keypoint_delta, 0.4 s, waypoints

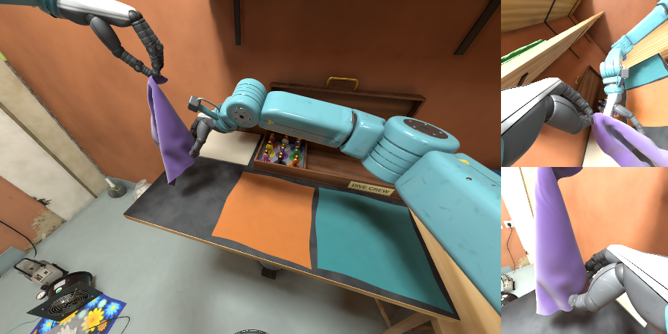R -162 275 382, -59 79 -17, -28 0 96, 45, tips 15 18 124, 21 77 126, 4 78 125. L -204 90 386, 30 95 8, -91 31 -26, 0, tips 15 -43 122, 21 -55 125, 5 -53 123. Base. Head -3 43. Camera 427, 0 68 73, 100 0 0

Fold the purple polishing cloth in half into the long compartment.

R498500499496500513504500488t500505500i500491500m500492500 L500500500496501499504498501t501494497i499507497m500500500 B500500500 E500499
